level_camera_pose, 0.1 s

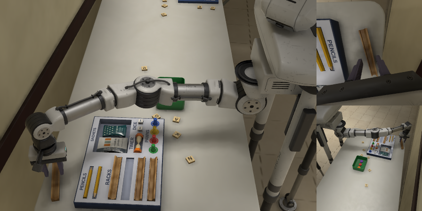R -347 1006 736, 0 100 0, -99 0 -17, 39. Base. Camera 1056, 0 69 73, 100 -1 0
R413751434500600500401500483039 B500500500

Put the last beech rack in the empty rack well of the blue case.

R413752434500600500401500483039
